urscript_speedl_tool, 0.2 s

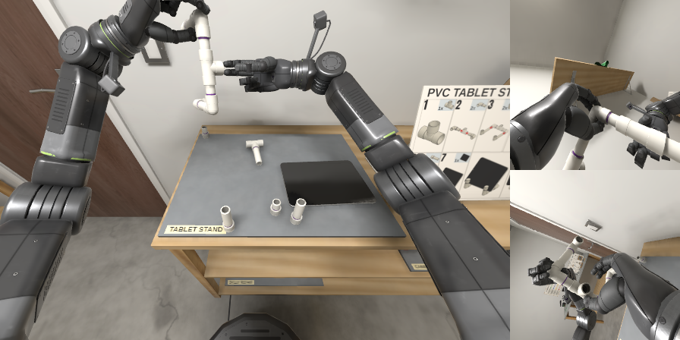R -48 112 445, -85 -13 -51, -53 23 82, 45, tips 15 17 124, 23 77 125, 6 77 125, -10 40 66, -21 39 60. L -106 27 439, 87 18 46, -34 89 29, 23, tips 16 -28 124, 24 -68 125, 6 -64 124, -10 -43 56, -22 -42 51. Base. Head 0 35. Camera 410, 0 71 71, 100 0 0

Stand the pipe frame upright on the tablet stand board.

speedl(in_tool([-0.002, -0.004, 0.025, 0.00, 0.00, 0.00]), a=5) # right
rq_move(134) # right
set_thumb([0.000, 0.000, 0.000]) # right
set_index([0.000, 0.000, 0.000]) # right
set_middle([0.000, 0.000, 0.000]) # right
set_ring([0.000, 0.000, 0.000]) # right
set_little([0.000, 0.000, 0.000]) # right
speedl(in_tool([0.000, 0.000, 0.000, 0.00, 0.00, 0.00]), a=5) # left
rq_move(234) # left
set_thumb([0.000, 0.000, 0.000]) # left
set_index([0.000, 0.000, 0.000]) # left
set_middle([0.000, 0.000, 0.000]) # left
set_ring([0.000, 0.000, 0.000]) # left
set_little([0.000, 0.000, 0.000]) # left
set_base([0.000, 0.000, 0.00])
set_head([0.00, 0.00])
